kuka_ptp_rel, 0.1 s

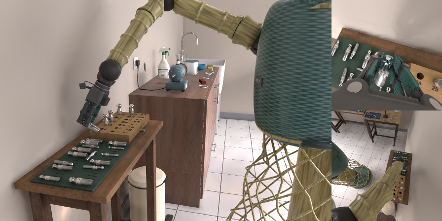R joints 118 28 38 101 77 35 99, 862 -142 124, 48 7 -88, -25 -94 -21, 26. Torso joints 694. Camera 631 941 510, -9 -95 -31, -100 9 0

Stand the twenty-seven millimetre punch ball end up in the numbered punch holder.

PTP_REL {A1 0.60, A2 1.92, A3 -0.47, A4 3.29, A5 -8.60, A6 2.65, A7 6.23}
GRIP(0.0)
